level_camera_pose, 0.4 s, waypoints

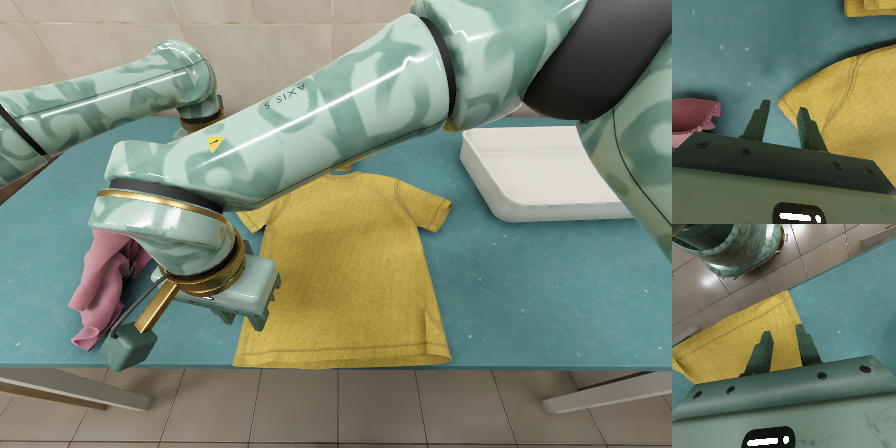R -121 340 135, -1 100 -1, -98 -1 21, 32. L -220 355 420, 1 100 1, 99 -1 -14, 38. Base. Head 0 49. Camera 417, 0 75 66, 100 0 0
R470585284499600499402499521032 L445589355501600501599499486038 B500500500 E500500

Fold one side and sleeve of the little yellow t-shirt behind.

R465598278500600501400500502032 L445597355501600501600499499038
